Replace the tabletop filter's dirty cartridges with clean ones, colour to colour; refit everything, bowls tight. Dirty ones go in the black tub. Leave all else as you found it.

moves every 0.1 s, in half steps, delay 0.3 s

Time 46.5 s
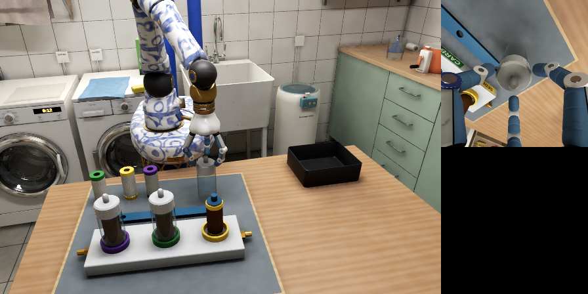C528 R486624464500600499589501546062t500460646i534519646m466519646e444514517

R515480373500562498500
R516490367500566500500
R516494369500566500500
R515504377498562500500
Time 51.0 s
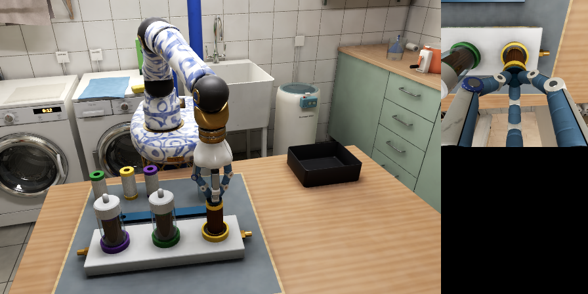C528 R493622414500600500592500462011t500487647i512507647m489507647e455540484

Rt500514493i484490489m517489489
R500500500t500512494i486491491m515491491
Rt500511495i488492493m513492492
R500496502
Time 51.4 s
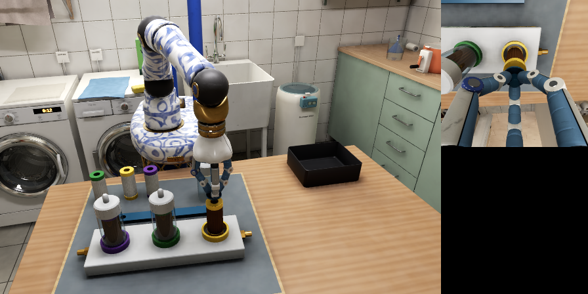C528 R493619414500600500592500462011t500487646i512507647m489507647e455539485

R496480504
R489464509
R464456527
R438456548
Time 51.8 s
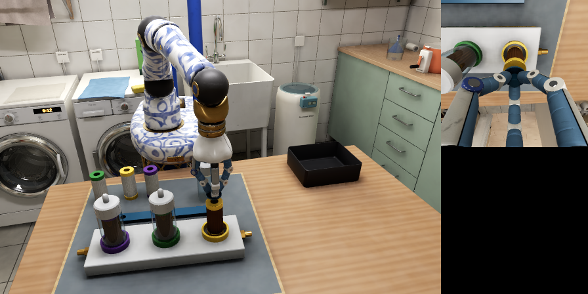C528 R493618414500600500592500462011t500487647i512507646m489506647e455539485

R419460564t500512494i486492492m514491492
R411470572t500513493i485491490m516490490
R406490573t500515492i483490489m518489489
R402506575i482489488m518489488
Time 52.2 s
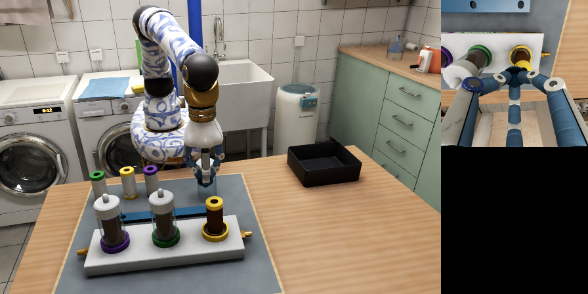C528 R486610420500600500592500462011t500487647i512507646m489506646e450531492

R402514575
R404514575
R404514575
R402514575
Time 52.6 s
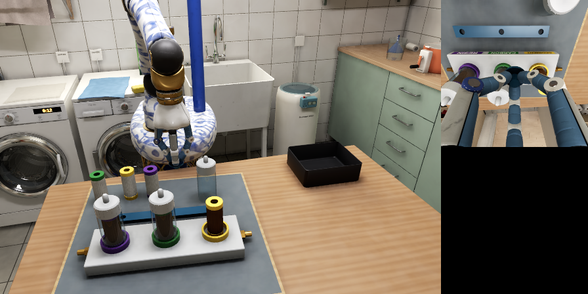C528 R466607435500600499592499462010t500487646i511507646m489506646e441518508

R402516575
R404516573
R413520568
R428524557
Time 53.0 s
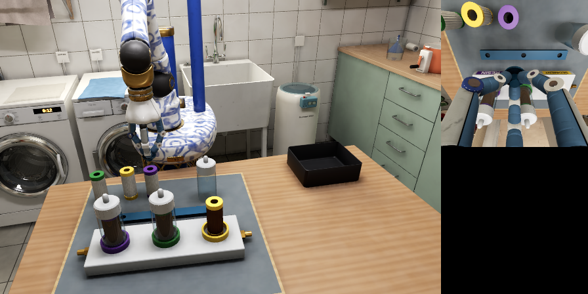C528 R446610451501600499592499461010t500487646i511507646m489506646e437512524

R453530535
R479532515
R496522502t500511495i488492493m513492493
hold
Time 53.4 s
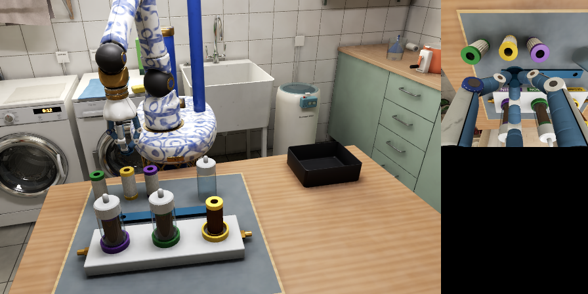C528 R428615465501600499592499461010t500487646i511507646m489506646e437509534

hold
R500498500m513491492
R500502500
R500520502
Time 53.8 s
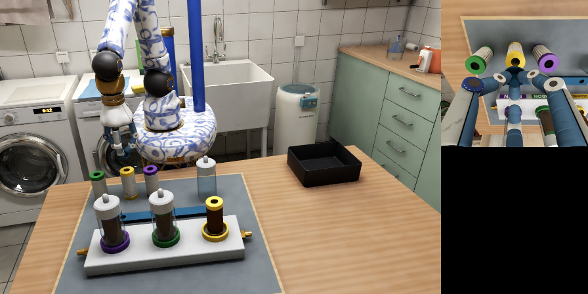C528 R425619467500600500592500461011t500487647i512507646m489506647e436510533

R502540502
R502546502
R502540500t500512494i487492492m514491492
R500530500t500511494i488492493m513492492
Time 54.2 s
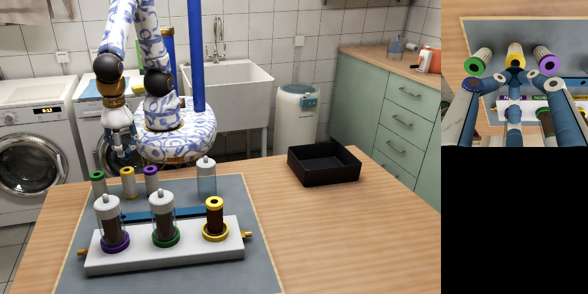C528 R425622467500600500592500461011t500487647i512507646m489506647e436510532

R500520500
R500516500
R500520500t500512494i487492492m513491492
R498524500t500513493i485491491m515490491
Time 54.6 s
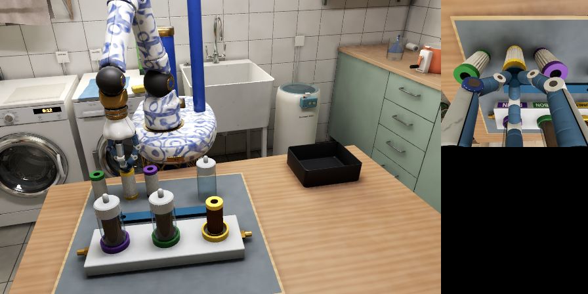C528 R426630467500600500592500461011t500487646i512507646m489506647e434511527

R498524498t500515492i483490489m517489489
R500520498i481490488m519489488
R500520498
Ri482490489
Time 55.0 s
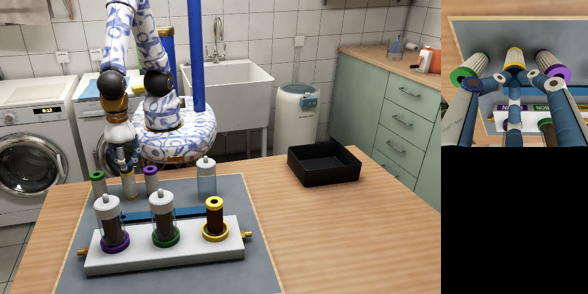C528 R425632467500600500592500461010t500487646i512506646m489506646e433512525

hold
hold
R500522498
R500524498
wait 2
R500520498t500507497i490495495m509494495
R500516500t500500501i499500500m501500500
R500512500t500499500i501500500m499500500
R500508500t500498500i501501500m499501500
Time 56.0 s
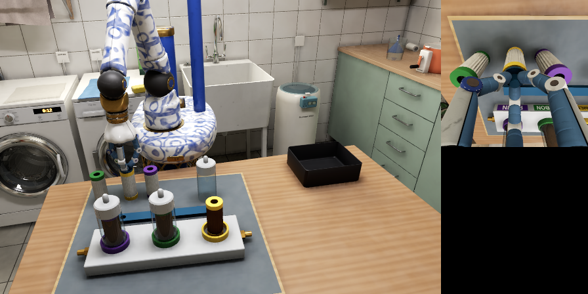C528 R425632467500600499592500461010t500487645i512506645m490506646e433512525

R500504498t500497500i502501500m498501500
R500498500t500497500i502501500m498501500
R500478500t500490501i509505501m490506501
R504454498t500484501i514508501m485508501
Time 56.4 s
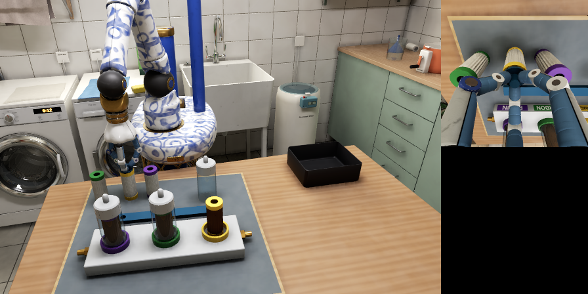C528 R425632467500600500592500461013t500485645i513507645m488507645e433512525

R521432483t500482501i516510501m483509501
R543426467m488507500
R572438443m493504500
R594456427
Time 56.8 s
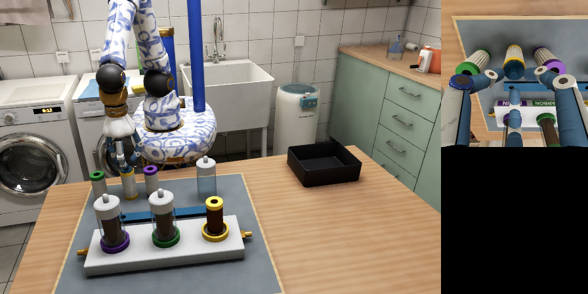C528 R426626467500600500592500461038t500472646i524513646m477513646e434511528

R604468417e498518440
R604470417
R604470419
R606470419
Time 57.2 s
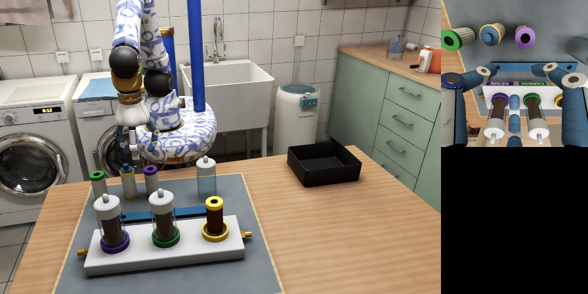C528 R442614454500600500592500461058t500463647i532518647m468518646e437511527

R606474417
R604480417
R600508419
R598536423
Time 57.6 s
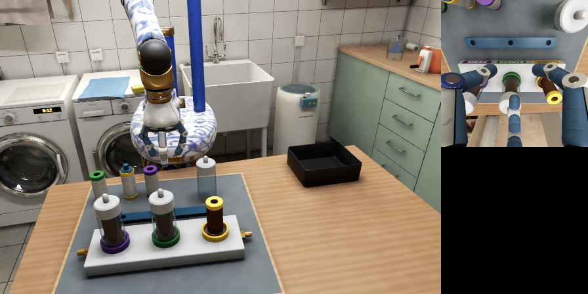C528 R464607437499600501592501461058t500463647i532519647m468518646e439517512

R587556430
R570564443
R539564467
R513562485
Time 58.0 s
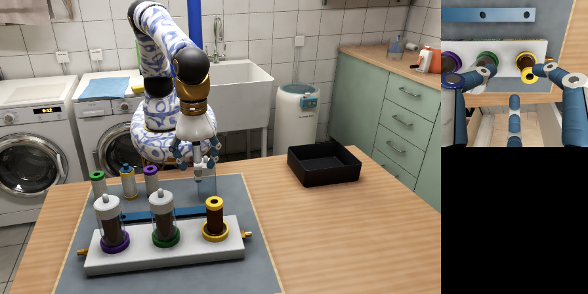C528 R486611420499600501592501462058t500463647i532519647m468519646e448530493

R500552496
R500542500
R498526500
hold
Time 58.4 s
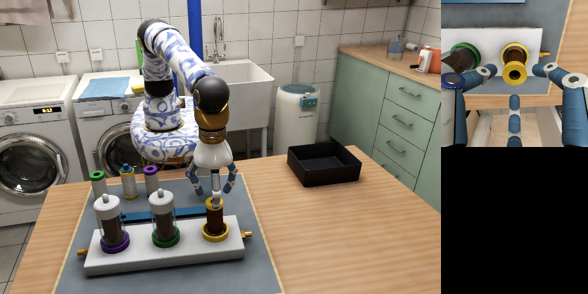C528 R493624414500600501592501462058t500463647i532519647m468519646e455541484

hold
hold
Rt500503500i498499500m502499500
Rt500508500i493496500m507496500
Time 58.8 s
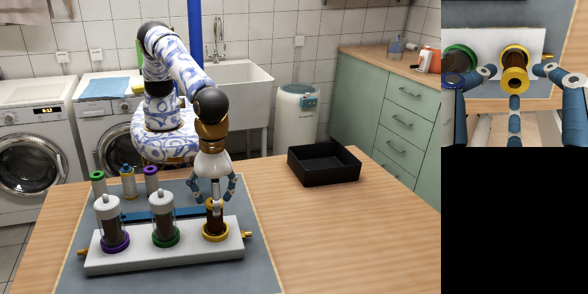C528 R493628414500600500592500462058t500463647i532519647m468519646e455542483

Rt500512500i490494500m510494500
Rt500512500i490494500m510494500
Rt500501500i498499500m502499500
Rt500505497i492495496m507496497
Rt500511495i485491493m514492493
